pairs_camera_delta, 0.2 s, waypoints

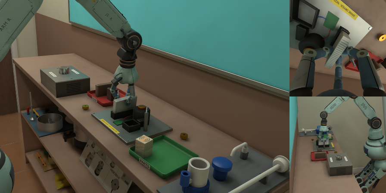R -80 14 1106, -10 87 49, -58 -45 68, 20, tips 0 -22 146, 13 10 144, -12 10 144. Base. Camera 502, 6 -93 -36

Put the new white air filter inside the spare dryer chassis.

position x=-1 y=+9 z=+1 rotation rx=-2.0 ry=+0.3 rz=-0.8 grip=-15 thumb thumb_x=+0 thumb_y=+7 thumb_z=-3 index index_x=-3 index_y=-4 index_z=-2 middle middle_x=+4 middle_y=-5 middle_z=-3 | base forward=+0 left=+0 turn_left=+0.0
